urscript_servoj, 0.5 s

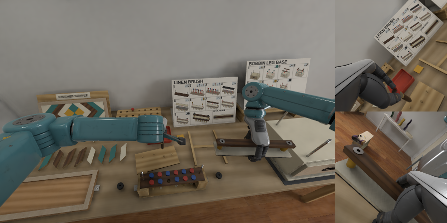R joints 89 40 -99 75 109 -107 -144, 430 -300 970, 0 -1 -100, -100 -1 0, 50, tips 16 14 124, 21 79 126, 5 80 125. L joints 74 24 -87 114 30 -91 88, 466 45 972, 5 0 -100, -100 -1 -5, 6, tips 15 -32 124, 15 -61 125, 7 -45 62. Torso joints 362. Base. Camera 133 4 1424, 74 4 -67, 5 -100 0
servoj([1.5484, 0.7040, -1.7211, 1.3135, 1.9044, -1.8747, -2.5188]) # right
rq_move(121) # right
set_thumb([0.016, 0.014, 0.124]) # right
set_index([0.021, 0.079, 0.126]) # right
set_middle([0.005, 0.080, 0.125]) # right
servoj([1.2875, 0.4258, -1.5164, 1.9919, 0.5278, -1.5917, 1.5327]) # left
rq_move(240) # left
set_thumb([0.015, -0.032, 0.124]) # left
set_index([0.015, -0.061, 0.125]) # left
set_middle([0.007, -0.045, 0.062]) # left
set_torso([0.362])
set_base([0.000, 0.000, 0.0000])

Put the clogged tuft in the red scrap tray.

servoj([1.5498, 0.7044, -1.7205, 1.3144, 1.9053, -1.8764, -2.5177]) # right
rq_move(160) # right
set_thumb([0.018, 0.038, 0.120]) # right
set_index([0.020, 0.065, 0.123]) # right
set_middle([0.004, 0.073, 0.124]) # right
servoj([1.2863, 0.4267, -1.5172, 1.9929, 0.5263, -1.5913, 1.5334]) # left
rq_move(255) # left
set_thumb([0.016, -0.043, 0.121]) # left
set_index([0.016, -0.052, 0.122]) # left
set_base([0.005, 0.011, -0.0314])
